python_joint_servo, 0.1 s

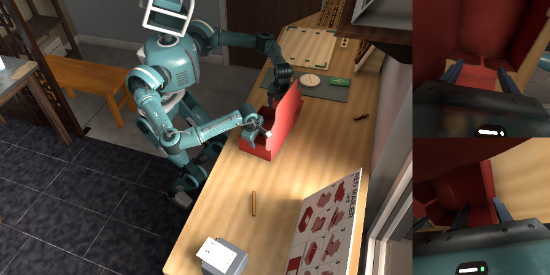R joints 79 34 -72 86 89 -87 51, 523 -111 88, 3 29 -96, -1 -96 -29, 54. L joints 84 24 -78 79 83 -98 -36, 529 111 87, 0 -1 -100, -100 0 0, 78. Torso joints 304. Base. Camera 955 -978 1145, -43 53 -73, 84 54 -10
right.servo_j([1.378, 0.591, -1.263, 1.510, 1.560, -1.513, 0.898])
right.gripper.move(0.054)
left.servo_j([1.464, 0.427, -1.355, 1.386, 1.450, -1.718, -0.631])
left.gripper.move(0.078)
torso.move(0.304)
base.move(0.000, 0.000, 0.000)

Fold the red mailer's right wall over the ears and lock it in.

right.servo_j([1.392, 0.572, -1.336, 1.586, 1.396, -1.495, 0.994])
right.gripper.move(0.042)
left.servo_j([1.447, 0.427, -1.367, 1.382, 1.442, -1.706, -0.635])
